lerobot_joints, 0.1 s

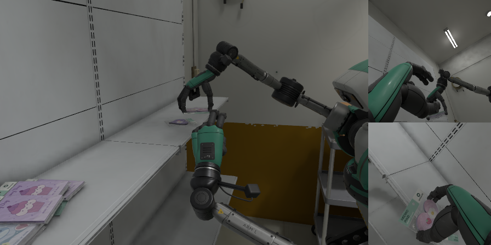R joints 124 13 -75 58 -98 86 -154, 620 -12 1212, 0 0 -100, 94 34 0, 73, tips 15 3 125, 24 90 125, 6 92 125, -10 43 56, -22 42 51. L joints 52 63 -31 92 17 64 96, 491 223 1213, 1 -100 5, -11 -5 -99, 46, tips 15 -16 124, 24 -78 126, 6 -77 125, -10 -39 65, -22 -40 59. Torso joints 202. Camera 351 974 1426, 30 -92 -25, -95 -30 -3
{"right_j1.pos": 123.9, "right_j2.pos": 13.5, "right_j3.pos": -74.6, "right_j4.pos": 57.8, "right_j5.pos": -97.5, "right_j6.pos": 86.3, "right_j7.pos": -154.2, "right_grip.pos": 76, "right_thumb_x.pos": 14.9, "right_thumb_y.pos": 2.8, "right_thumb_z.pos": 124.6, "right_index_x.pos": 23.8, "right_index_y.pos": 90.3, "right_index_z.pos": 125.5, "right_middle_x.pos": 6.4, "right_middle_y.pos": 92.1, "right_middle_z.pos": 125.5, "right_ring_x.pos": -9.7, "right_ring_y.pos": 42.5, "right_ring_z.pos": 56.0, "right_little_x.pos": -22.1, "right_little_y.pos": 42.3, "right_little_z.pos": 50.8, "left_j1.pos": 52.3, "left_j2.pos": 62.8, "left_j3.pos": -30.7, "left_j4.pos": 92.3, "left_j5.pos": 17.4, "left_j6.pos": 64.3, "left_j7.pos": 96.1, "left_grip.pos": 48, "left_thumb_x.pos": 15.1, "left_thumb_y.pos": -16.1, "left_thumb_z.pos": 124.3, "left_index_x.pos": 23.8, "left_index_y.pos": -77.6, "left_index_z.pos": 125.8, "left_middle_x.pos": 6.2, "left_middle_y.pos": -77.4, "left_middle_z.pos": 125.3, "left_ring_x.pos": -9.6, "left_ring_y.pos": -39.1, "left_ring_z.pos": 64.7, "left_little_x.pos": -21.5, "left_little_y.pos": -39.9, "left_little_z.pos": 58.9, "t1.pos": 202.4}

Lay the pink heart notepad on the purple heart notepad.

{"right_j1.pos": 123.6, "right_j2.pos": 14.2, "right_j3.pos": -76.8, "right_j4.pos": 52.8, "right_j5.pos": -100.2, "right_j6.pos": 85.3, "right_j7.pos": -153.8, "right_grip.pos": 61, "right_thumb_x.pos": 15.7, "right_thumb_y.pos": 15.0, "right_thumb_z.pos": 125.4, "right_index_x.pos": 23.1, "right_index_y.pos": 83.7, "right_index_z.pos": 125.9, "right_middle_x.pos": 6.5, "right_middle_y.pos": 86.2, "right_middle_z.pos": 125.3, "right_ring_x.pos": -9.8, "right_ring_y.pos": 42.3, "right_ring_z.pos": 56.3, "right_little_x.pos": -21.7, "right_little_y.pos": 41.9, "right_little_z.pos": 51.1, "left_j1.pos": 52.4, "left_j2.pos": 62.8, "left_j3.pos": -30.8, "left_j4.pos": 92.2, "left_j5.pos": 17.3, "left_j6.pos": 64.4, "left_j7.pos": 96.2, "left_grip.pos": 48, "left_thumb_x.pos": 15.4, "left_thumb_y.pos": -16.2, "left_thumb_z.pos": 124.3, "left_index_x.pos": 23.8, "left_index_y.pos": -77.7, "left_index_z.pos": 125.8, "left_middle_x.pos": 6.2, "left_middle_y.pos": -77.1, "left_middle_z.pos": 125.2, "left_ring_x.pos": -9.6, "left_ring_y.pos": -40.2, "left_ring_z.pos": 65.6, "left_little_x.pos": -21.4, "left_little_y.pos": -39.4, "left_little_z.pos": 59.3, "t1.pos": 202.4}
